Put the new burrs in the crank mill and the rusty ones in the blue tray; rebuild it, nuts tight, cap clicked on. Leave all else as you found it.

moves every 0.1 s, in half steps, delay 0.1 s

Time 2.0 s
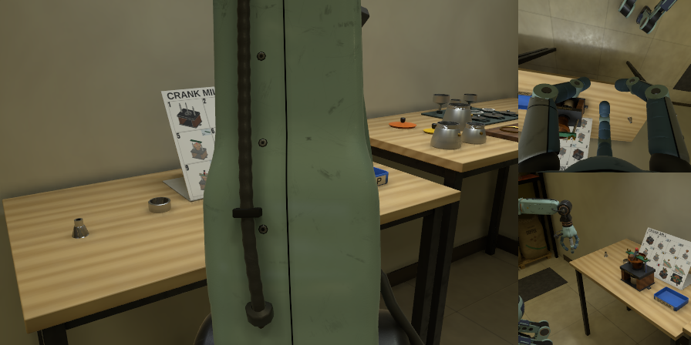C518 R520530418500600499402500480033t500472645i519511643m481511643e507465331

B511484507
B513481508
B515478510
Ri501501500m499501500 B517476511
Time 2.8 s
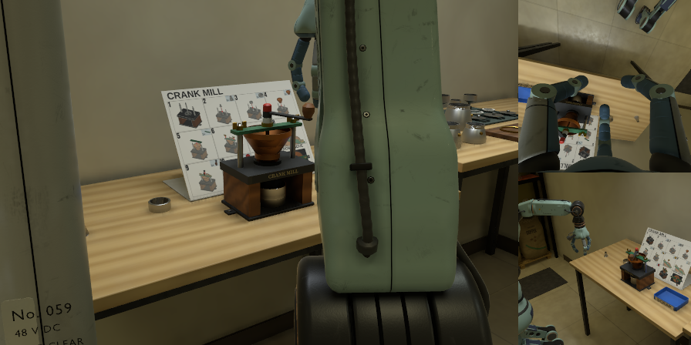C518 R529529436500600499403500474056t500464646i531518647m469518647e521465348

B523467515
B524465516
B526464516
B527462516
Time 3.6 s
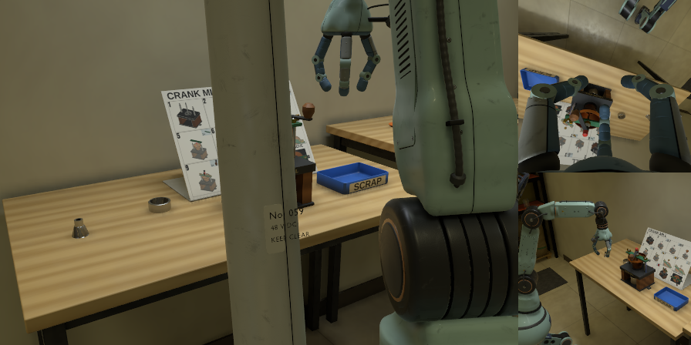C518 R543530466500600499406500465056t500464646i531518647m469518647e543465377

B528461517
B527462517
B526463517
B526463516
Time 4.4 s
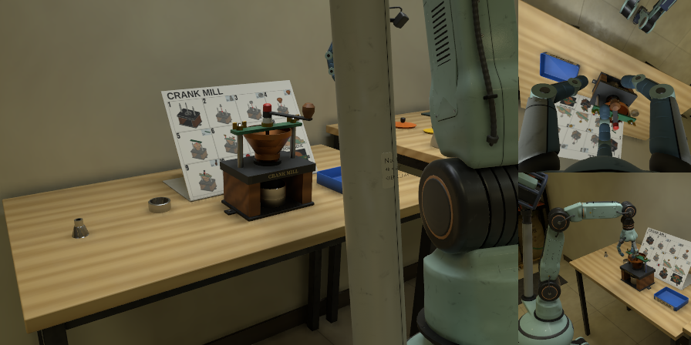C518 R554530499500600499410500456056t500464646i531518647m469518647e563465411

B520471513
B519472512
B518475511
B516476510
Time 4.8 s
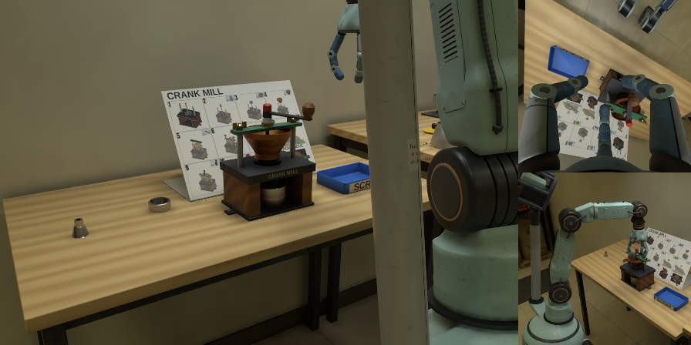C518 R557530512500600499412500452056t500464646i531518647m469518647e570465424

B514479509
B512482508
B511485507
B509488505
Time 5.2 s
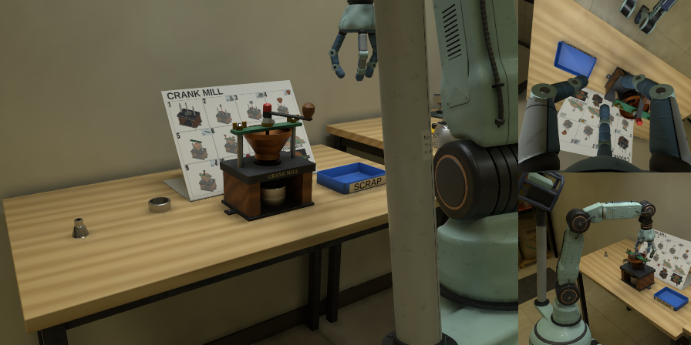C518 R559530521500600499413500450056t500464646i531518647m469518647e574465434

B507491504
B504493503
B502496501
hold
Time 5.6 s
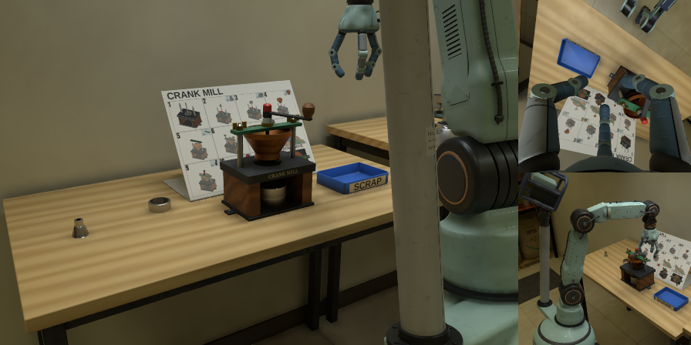C518 R560530525500600499414500449056t500464646i531518647m469518647e576465439

hold
hold
hold
hold
R490502499
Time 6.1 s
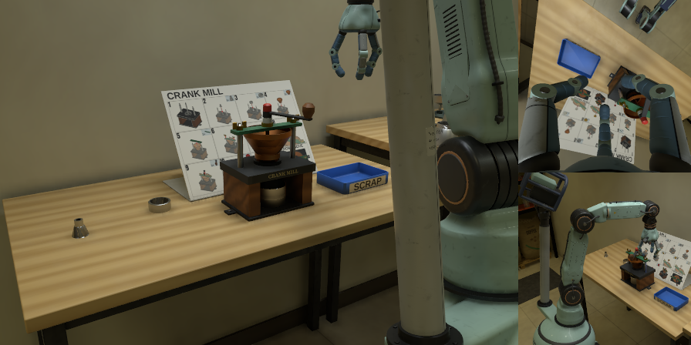C518 R560530525500600499414500449056t500464646i531518647m469518647e577465440

R474504495
R452506492
R432508489
R416510486
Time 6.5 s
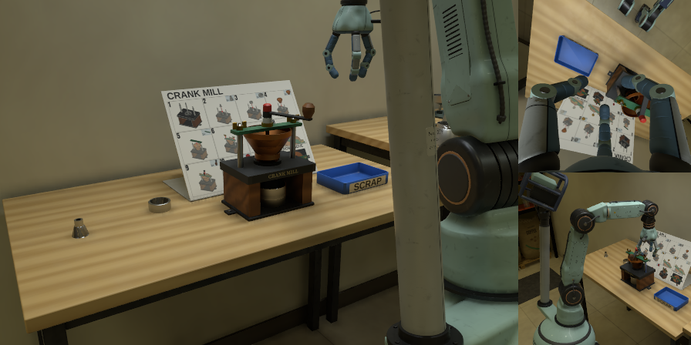C518 R554530524500600499414500449056t500464646i531518647m469518647e576466440

R408512485
R404512484
R404512484
R406512485501498503500
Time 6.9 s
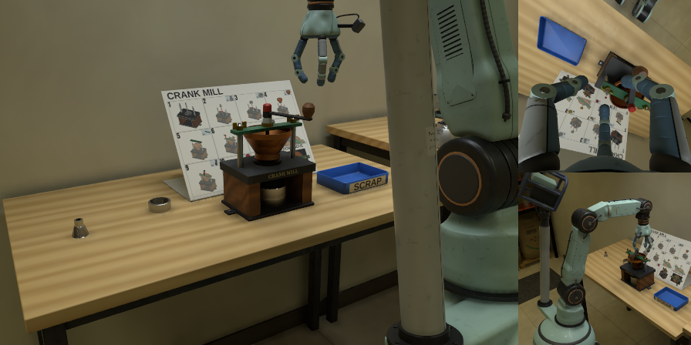C518 R534533521501600500414500449056t500464646i531518647m469518647e572467443

R404512484
R412512485
R424510489
R446506492
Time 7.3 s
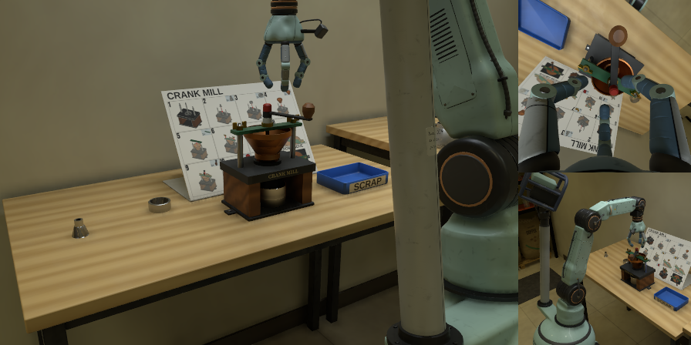C518 R514535517501600500414501448056t500464646i531518647m469518647e566470447

R468504495
R486502497
hold
hold
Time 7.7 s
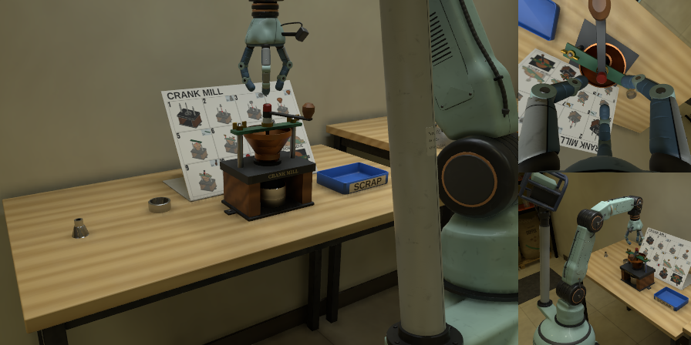C518 R506537516500600500414500448056t500464646i531518647m469518647e562472449

hold
R504510501t500505500i495497500m505497500
R505524504
R504538506i495497500m505497500
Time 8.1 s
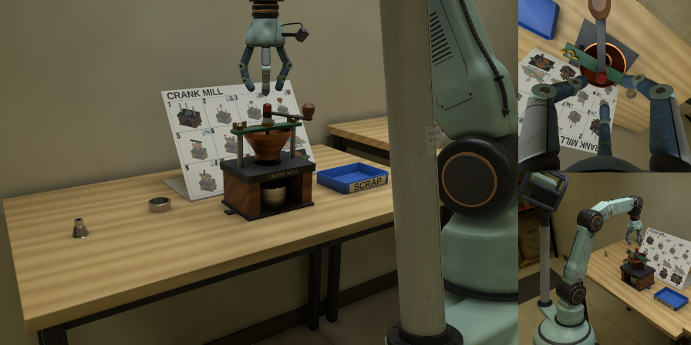C518 R506537516500600500414500448054t500465646i530518647m470518647e562472449

R504546506t500502500i496498499m504498499
R503540503t500511497i486492495m514492495
R502528501t500504499i494496498m506496498
R500514500t500512496i486492494m514492494
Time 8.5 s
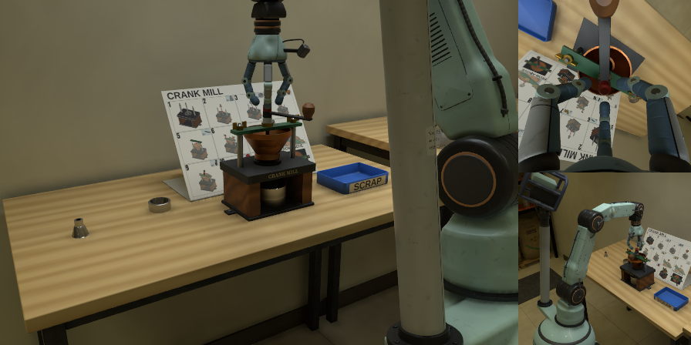C518 R507546517500600500414500448038t500471646i523513646m477513646e562472450

R500504500t500496502i507504503m493504503
hold
Ri511506504m489506504
Rt500503501i498499501m502499501
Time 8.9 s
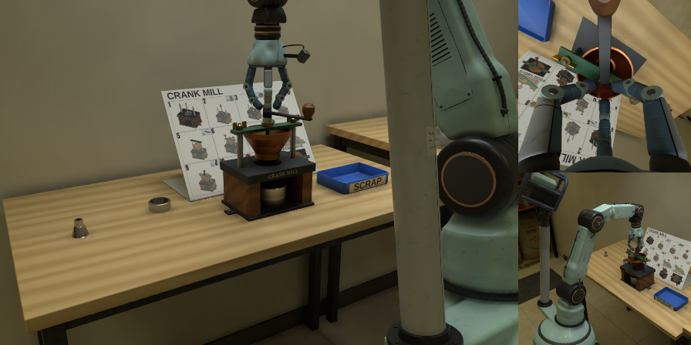C518 R507548517500600500414500448033t500474646i521512646m479512646e562472450

Ri496498500m504498500
Rt500505500i495497500m505497500
Rt500506500i495497500m505497500
Rt500505500i495497500m505497500
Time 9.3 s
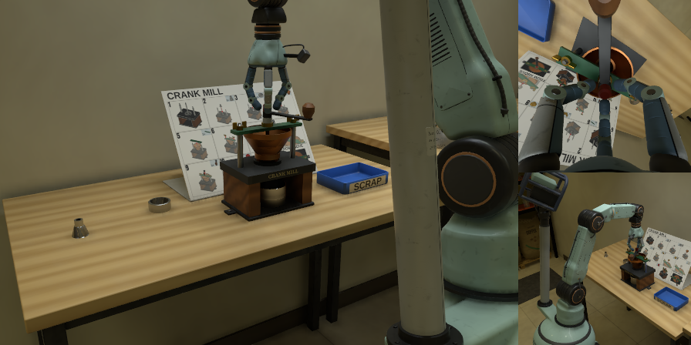C518 R507548517500600500414500448030t500477647i520512647m480512647e562472450

Rt500505500i495497500m505497500
Rt500505500i495497500m505497500
Rt500505500i495497500m505497500
Rt500503500i495497500m501499500
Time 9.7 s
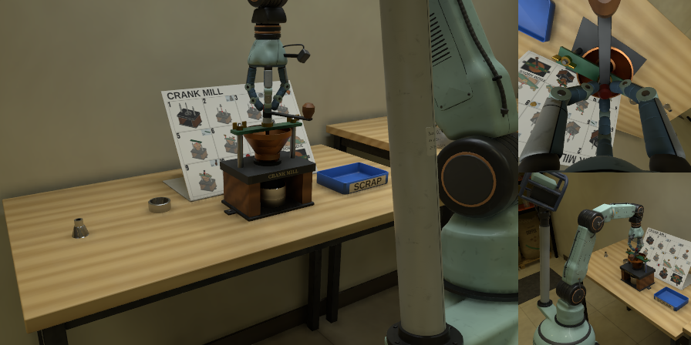C518 R507548517500600500414500448018t500483647i515509647m485509647e562472450

Rt500509495i488493493m513493493
R500502500t500519489i476486483m524486483
Rt500526483i469482473m532481473
Rm531482474
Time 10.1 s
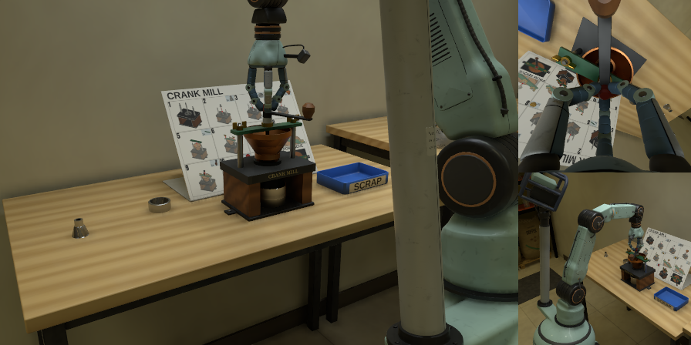C518 R507548517500600500414500448013t500486646i512507647m487507646e562472450

R500498500t500524485i470483475m531482475
hold
Ri470485476
Rt500518490i475488483m524484482
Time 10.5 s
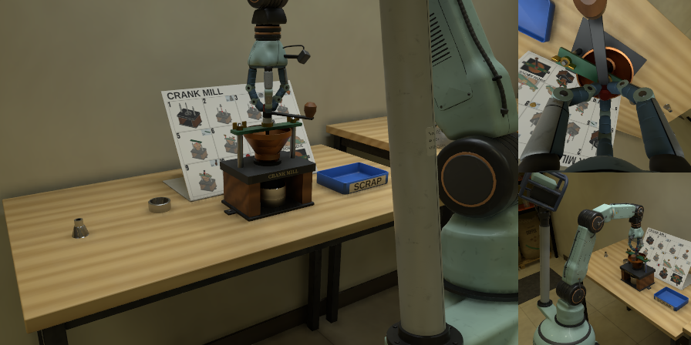C518 R507548517500600500414500448012t500486646i512506646m488508646e562472450

Rt500516491i478490485m522485484
hold
R500496500i477490485
R500494500
hold
Rt500519489i474488482m525483481
Rt500522487i471487479m527482478
Rt500524486i469486476m530480475
R500492500
R500484500
R500476500
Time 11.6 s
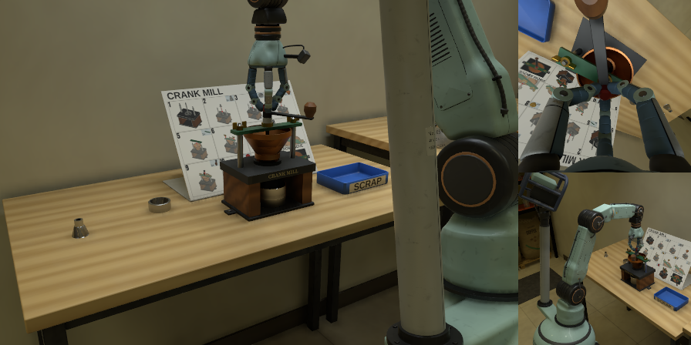C518 R507548517500600500414500448012t500486646i512506646m488508646e562472450

R500478500
R500490500
R500496500
hold
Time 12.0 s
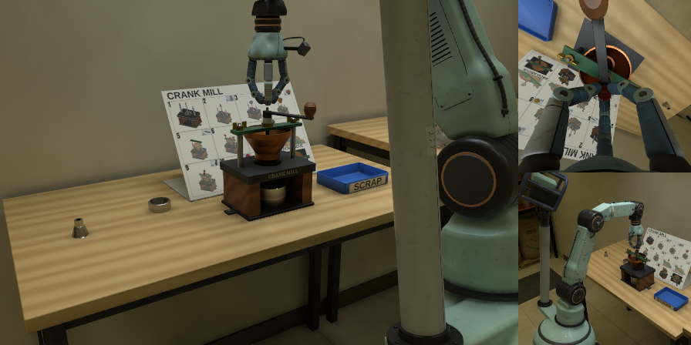C518 R507544517500600500414500448012t500486646i512506646m487508646e562472449

hold
hold
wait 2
R500504500
Ri469487477m530480475
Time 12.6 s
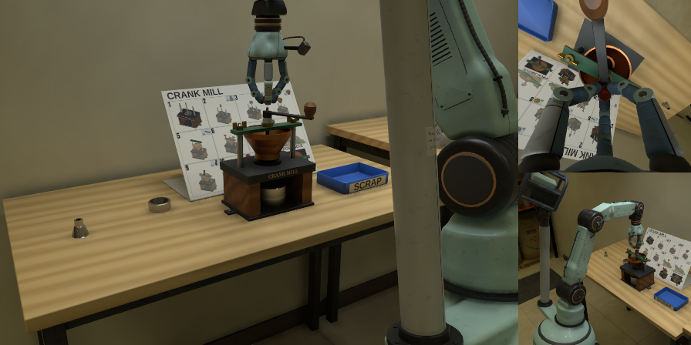C518 R507544517500600500414500448012t500486646i512506646m487508646e562472449

hold
hold
R500486500t500518490i476490484m525484482
R495474496t500513494i482494491m518487488
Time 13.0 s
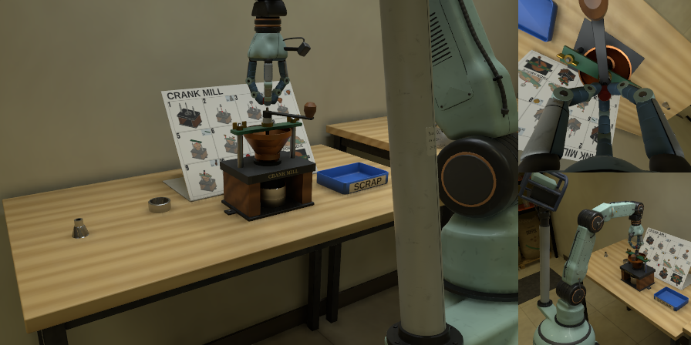C518 R507544517500600500414500448012t500486646i511507645m486507646e562472449

R477476480t500509495i487497493m514490491
R457486460t500507497i490498496m512492493
R437504444t500505498i494497497m511495495
R427520437t500503499i498497499m509498497
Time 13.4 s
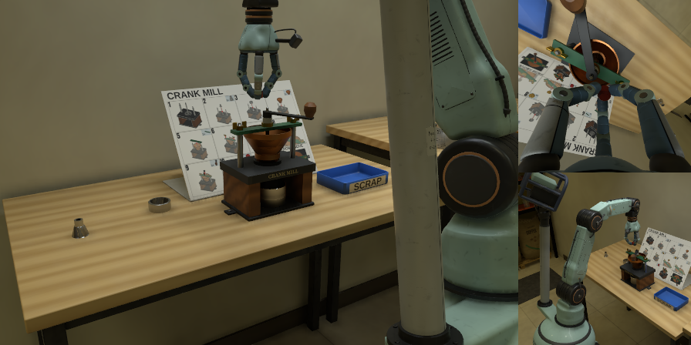C518 R500540511500600500414500448014t500485646i510510646m484505647e561472448

R423530434502498501500t500502499i500497499m507500497
R422530433
R423530434
R423530434m505497498
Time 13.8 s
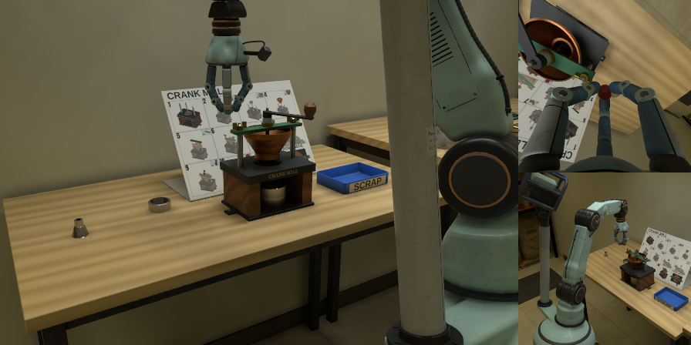C518 R484546496500600502415501447015t500484647i513508647m486508646e556473446

R422530433
R421530435501500503500t500502499i497499499m504497498
R422530433
R423530434
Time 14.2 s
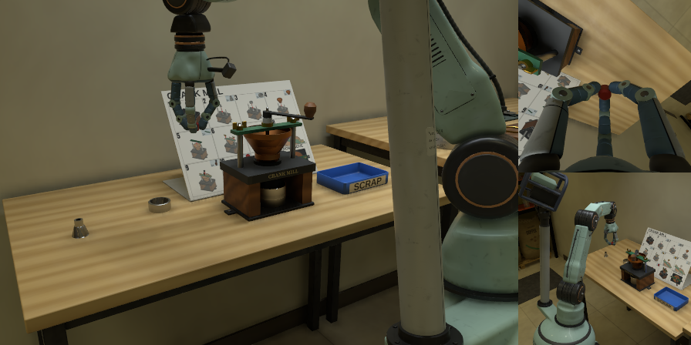C518 R467553482500600502415501447016t500484647i514508647m486508646e546476444

R423534434
R425538436
R428546437502500501500
R434556441
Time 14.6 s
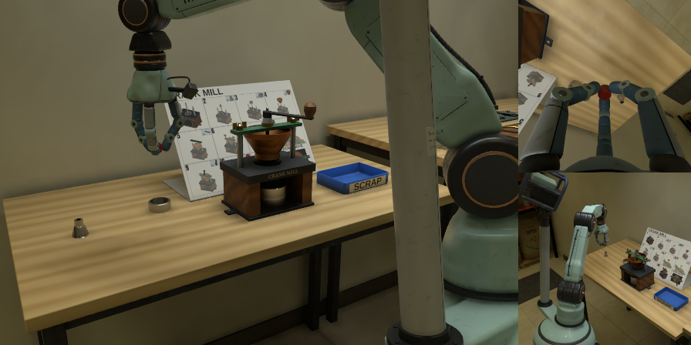C518 R450561467500600503415502447016t500484647i514508647m486508646e534483441

R438568447
R442578453m504498499
R454584461
R462594468
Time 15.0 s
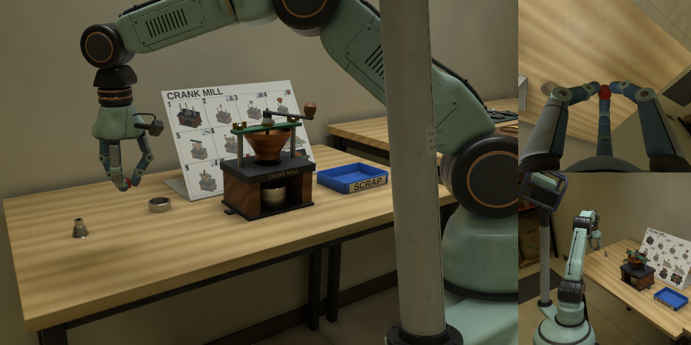C518 R437576456500600504415502447016t500484647i514508647m486508647e522493438

R474600478501500503500
R482600485
R491584490
R495566496
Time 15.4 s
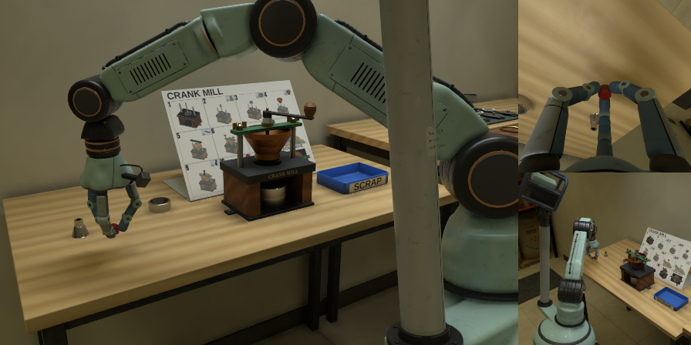C518 R432598451500600504415502448016t500484647i514508647m486508647e513503437

R500546500
R502530501
R500512500
hold
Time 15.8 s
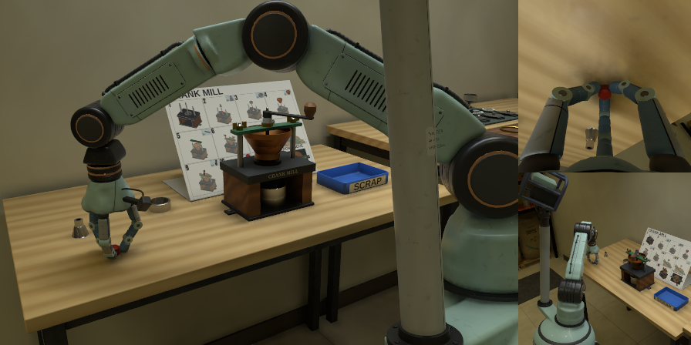C518 R432607451500600504415502448016t500484647i514508647m486508647e510507437

hold
Rt500501500i499499500m502499499
R500498500t500499500i499500500m501500500
Rt500498500i502501500m498501500
R500494500t500496500i504502500m496502500
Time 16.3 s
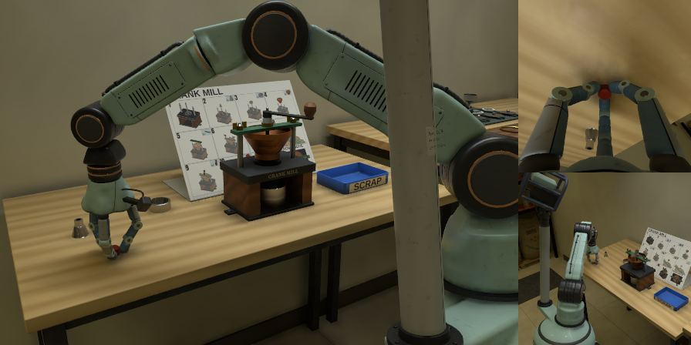C518 R432607451499600504415502448017t500483647i514508647m485508647e510507437

R500486500t500490500i509506500m490506500
R500472500t500482500i516509500m484509500
R502450501
R505426504
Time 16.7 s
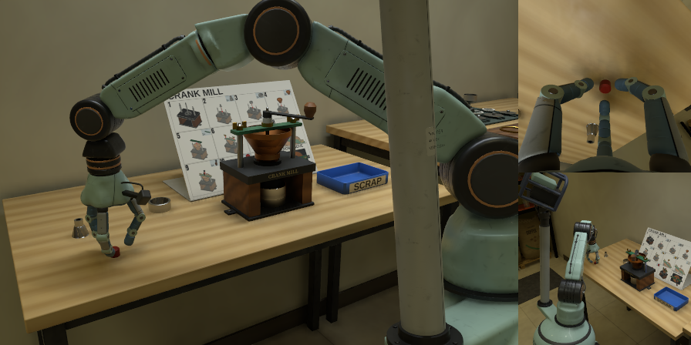C518 R432602451499600504415502448044t500469647i525515647m474515647e511506437

R512412508
R520408515
R531408527
R540414537
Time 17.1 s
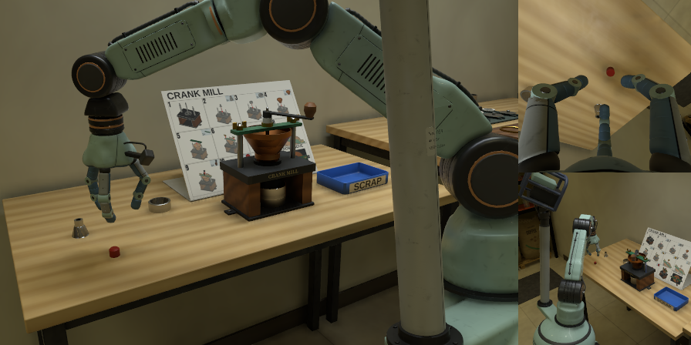C518 R435583454499600504415501447056t500464647i531518647m469518647e517498437

R551428543498500499500
R559436550
R565446556
R568456559499500497500
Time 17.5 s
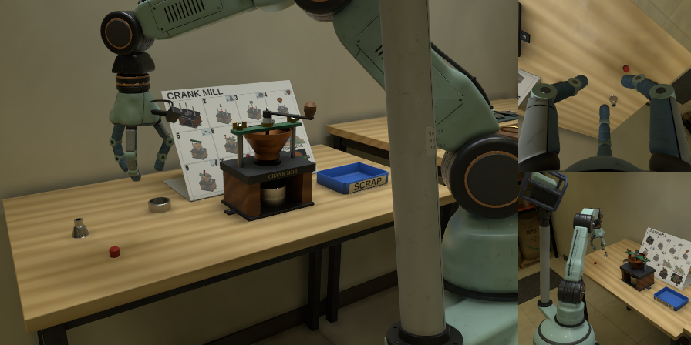C518 R446567464499600503415501448056t500464647i531518647m468518647e528487440

R570462562
R572462563
R572462561
R572464561
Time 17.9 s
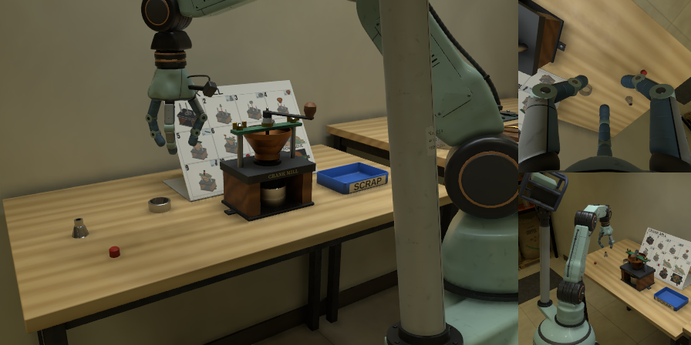C518 R462558477499600503415501448056t500464647i531518647m468518647e540480443

R572464563498500499500
R570464562
R572464563
R572464561
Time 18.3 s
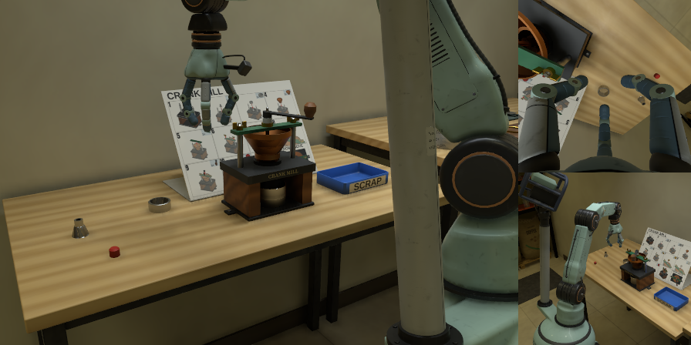C518 R477550491499600501415500447056t500464647i531518647m468518647e551475445

R572462563499500497500
R572462563
R572464563
R568466559
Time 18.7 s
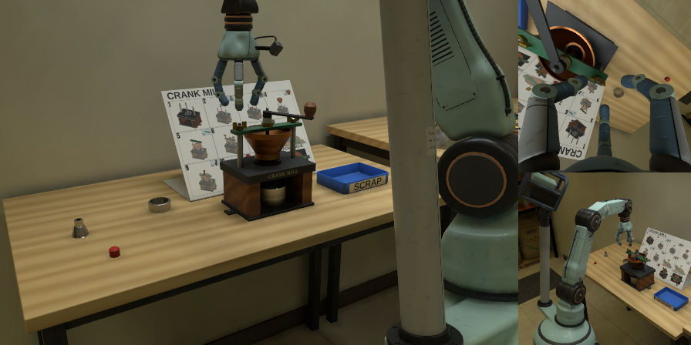C518 R493542505499600500415500447056t500464647i531518647m468518647e558472446

R565474556
R557486549
R536504531
R513518513
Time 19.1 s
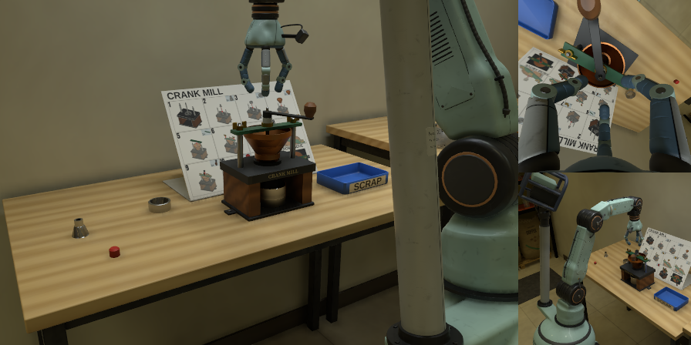C518 R506537516499600500415500447056t500464647i531518647m468518647e562472448

R501514503
hold
hold
R498512499498500499500t500505500i495497500m506497500
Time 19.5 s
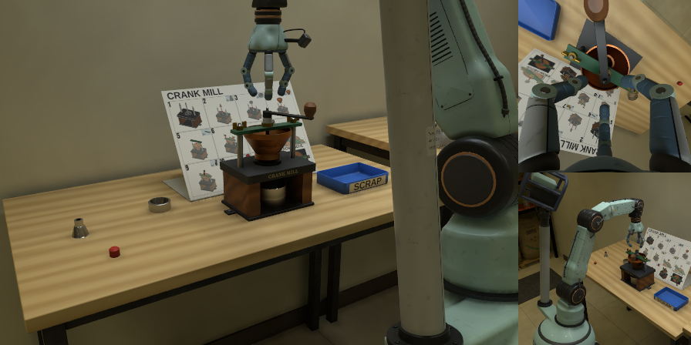C518 R507540517500600500415500447056t500464647i531518647m468518647e562472449

R498526499
R500540500t500505500
R501544498t500505499i494497498m506496498
R500538500t500501500i499500500m501500500
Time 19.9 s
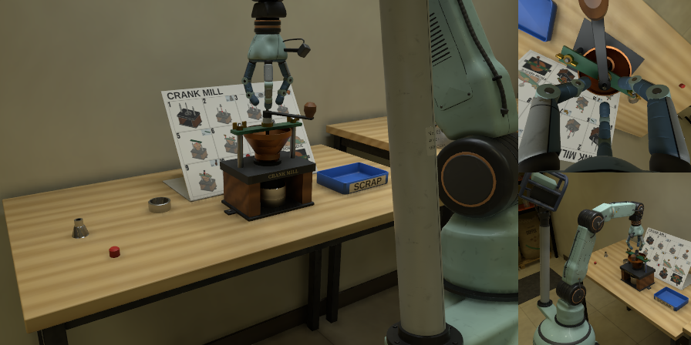C518 R507546517500600500415500447045t500469647i527515647m474515647e562472450

R500528500m499500500
R500516500t500499500
Ri501500500
hold
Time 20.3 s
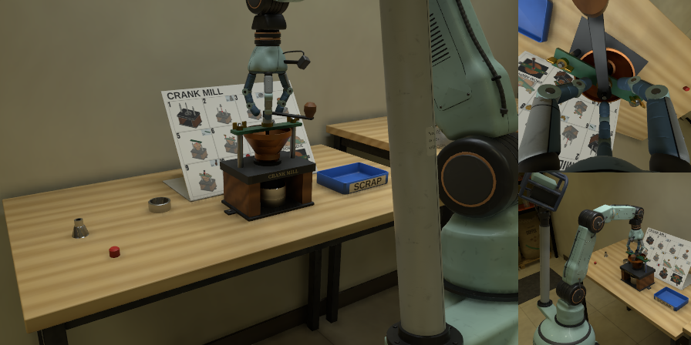C518 R507551517500600500415500447043t500470647i526515647m474515647e561473450

hold
Rt500504500i496498500m505498500
hold
Rt500504500i496498500m505497500
Rt500504500i496497500m505497500
Rt500504500i496497500m505497500
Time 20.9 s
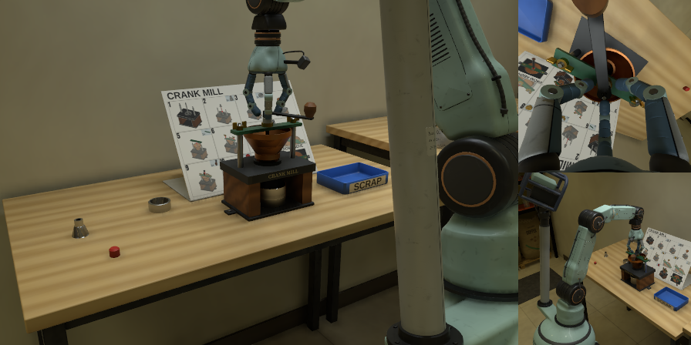C518 R507551517500600500415500447035t500474646i522513647m478513647e561473450

Rt500504500i496498500m505497500
Rt500504500i495498500m505497500
Rt500504500i496498500m505497500
Rt500504500i496497500m505497500
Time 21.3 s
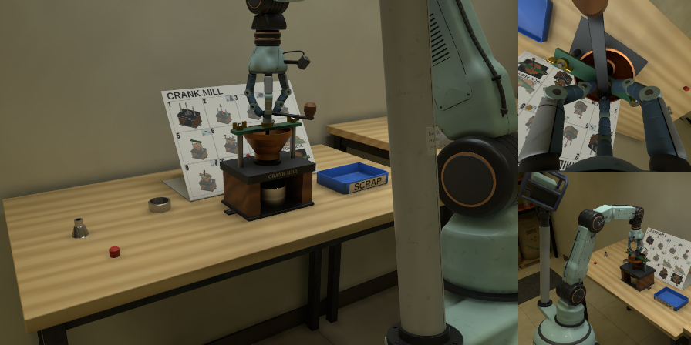C518 R507551517500600500415500447024t500479646i518510647m484509647e561473450

Rt500504500i496497500m501499499
Rt500499500i495497500
Rt500501500i499500500m503498499
Rt500507497i492496495m511494495
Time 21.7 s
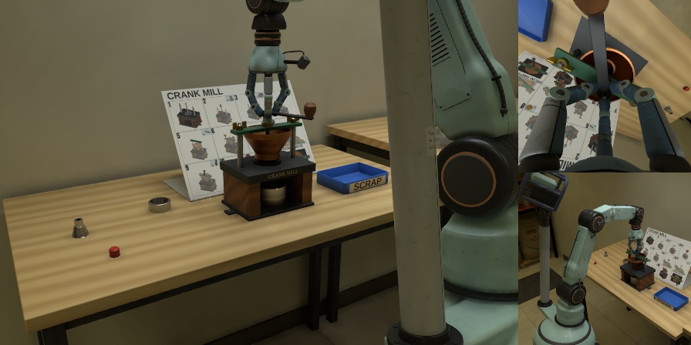C518 R507551517500600500415500447019t500481647i514508647m485509647e561473450

Rt500512495i487492492m517490492
Rt500512494i486492491m517490490
Rt500511495i485491491m517491490
Rt500512495i483490490m519491489
